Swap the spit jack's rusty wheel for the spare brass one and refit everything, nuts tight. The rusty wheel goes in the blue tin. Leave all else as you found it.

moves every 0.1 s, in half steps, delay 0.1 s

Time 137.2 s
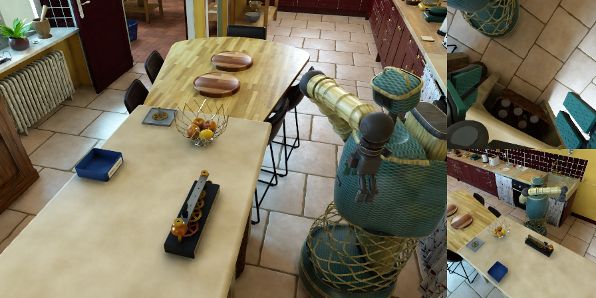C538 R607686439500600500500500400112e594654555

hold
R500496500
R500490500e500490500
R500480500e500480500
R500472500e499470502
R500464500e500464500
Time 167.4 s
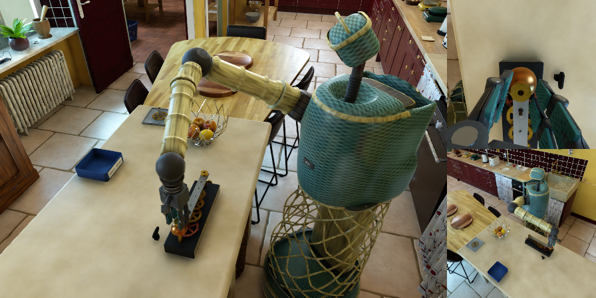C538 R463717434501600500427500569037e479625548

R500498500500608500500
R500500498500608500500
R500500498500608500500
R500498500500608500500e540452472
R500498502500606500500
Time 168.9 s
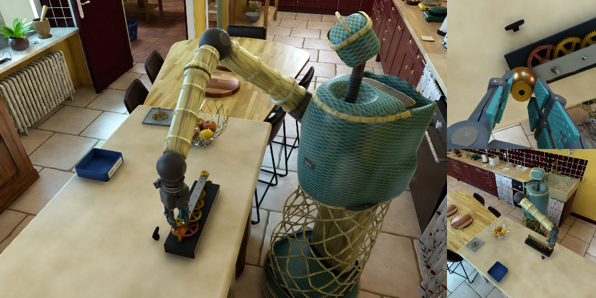C538 R463717434500600500575500566027e492608539

R500500500500396500500
R500500500500392500500
R500500500500392500500
R500500500500394500500
R500500500500394500500
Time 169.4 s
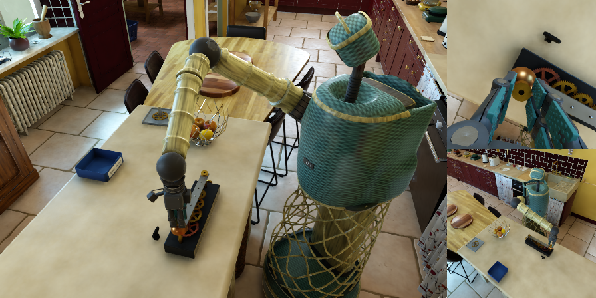C538 R463717434500600500485500599027e482620546

R500500500500394500500
R500500500500392500500
R500500500498392500500
R500500500498392500500
R500500500500392502500
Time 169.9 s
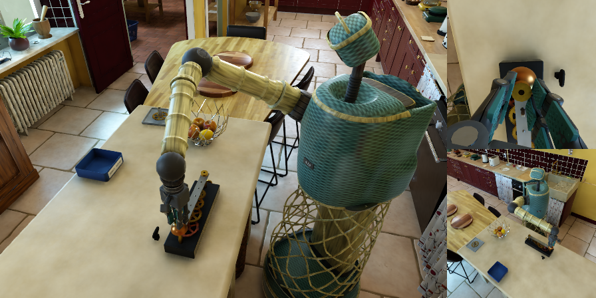C538 R463717434500600500408500539027e475631550

R500500500500396500500
R500500500500398500500
R502500500500398502500
R502498500500396502500
R502498500500398500500
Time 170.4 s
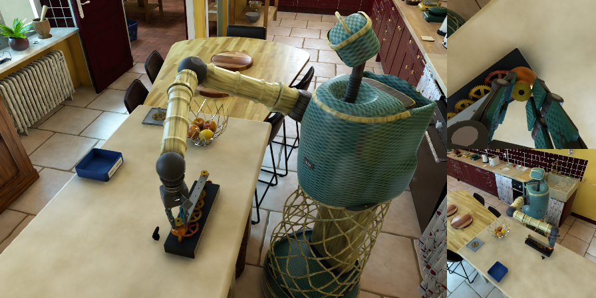C538 R463717434500600500418500443027e471640552

R502498500500400500500
R502498500498398500500
R502498502500398500500
R502498502500398502500
R502498502500398500500
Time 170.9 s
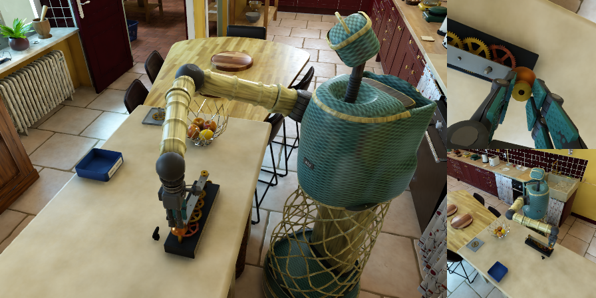C538 R463717434500600500501500400027e468648553

R502498502500398500500
R502498502500398500500
R502498502500398500500
R502498502500398500500
R500500502500414500500
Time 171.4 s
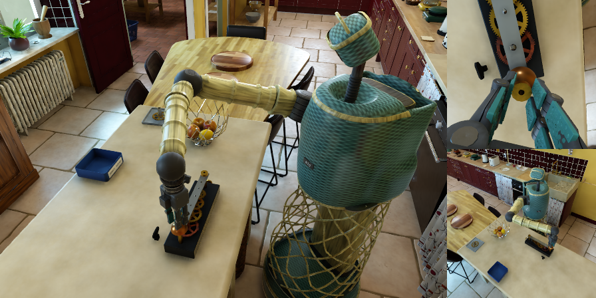C538 R463717433500600500583500444027e466654554

R500500502500454500500
hold
R500500502500498500500
hold
hold
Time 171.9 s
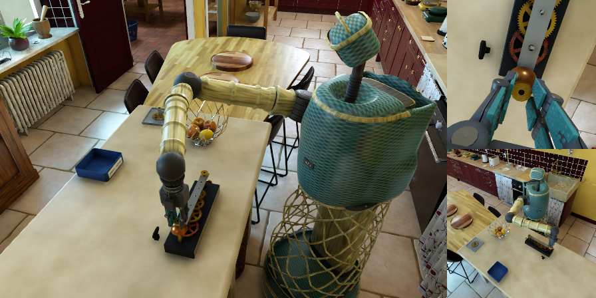C538 R463717433501600500596499473027e466655554

R500500502500546500510
R500500502500590500500
R502498500500604500500
R502498498500604500500
R502500500500604498500
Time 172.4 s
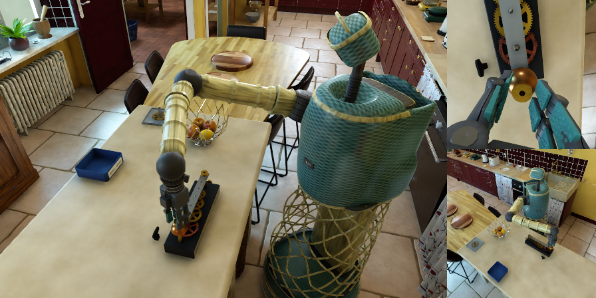C538 R463717434500600500562500421037e467650554

R500500500500604498500
R500498500500604500500
R500500500500602500500
R502500500500602500500
R502500500500604498500
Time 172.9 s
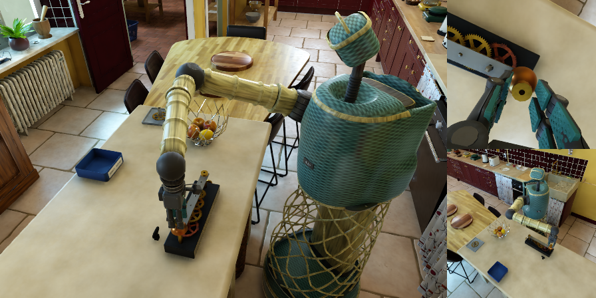C538 R463717434500600500468500405037e470643553

R500498500500604498500
R500498500500602500500e510478497
R500498500500602500500
R502500500500604500500
R500500498500604500500
